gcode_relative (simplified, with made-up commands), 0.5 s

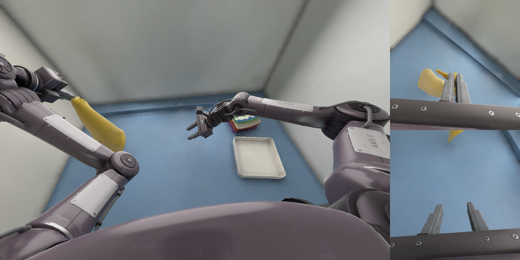R 501 -44 157, 9 72 -69, 99 -4 9, 43. L 578 383 380, 58 0 -82, 43 -85 30, 3. Base. Camera 129 -12 689, 59 -9 -81, -16 -99 0

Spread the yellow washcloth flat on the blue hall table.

T2 G91 G1 X0.0 Y0.0 Z0.0 A0.0 B0.0 C0.0 S3.9
